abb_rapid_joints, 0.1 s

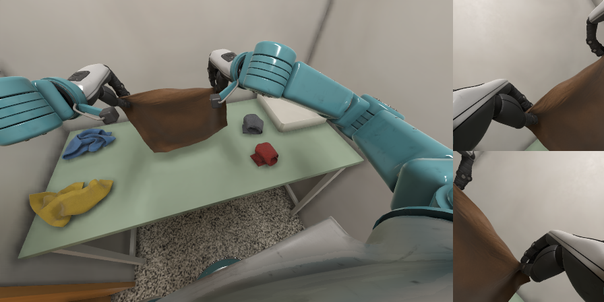R joints 68 43 -52 131 21 -89 60, 541 -162 1111, 50 3 -87, 86 5 50, 0, tips 16 42 122, 22 55 124, 4 54 124. L joints 101 42 -90 121 30 -62 84, 560 74 1112, 45 -24 -86, -85 19 -50, 0, tips 14 -38 125, 21 -51 126, 5 -51 126. Torso joints 307. Base. Head -22 52. Camera 138 -28 1355, 57 -23 -79, -38 -93 0
T_ROB_R: MoveAbsJ [68.0,42.8,-51.7,130.8,20.9,-88.7,60.1], vmax, fine, tool0;
T_ROB_R: g_MoveTo 0.0;
T_ROB_R: Set_thumb [16.1,42.2,122.4];
T_ROB_R: Set_index [21.8,54.8,124.2];
T_ROB_R: Set_middle [4.3,54.1,124.2];
T_ROB_L: MoveAbsJ [100.6,42.5,-89.7,121.3,30.0,-62.4,83.7], vmax, fine, tool0;
T_ROB_L: g_MoveTo 0.0;
T_ROB_L: Set_thumb [13.7,-37.9,125.4];
T_ROB_L: Set_index [21.2,-50.5,125.7];
T_ROB_L: Set_middle [4.7,-50.7,125.6];
Set_torso [306.7];
Set_base [0.0,0.0,0.0];
Set_head [-22.0,52.1];

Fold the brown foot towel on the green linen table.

T_ROB_R: Set_thumb [16.9,55.1,116.6];
T_ROB_R: Set_index [20.6,45.7,120.1];
T_ROB_R: Set_middle [4.0,50.5,122.2];
T_ROB_L: Set_thumb [17.2,-62.7,115.7];
T_ROB_L: Set_index [19.8,-35.7,119.7];
T_ROB_L: Set_middle [5.0,-43.7,122.2];
Set_base [0.1,-0.1,0.0];
Set_head [-21.9,52.1];
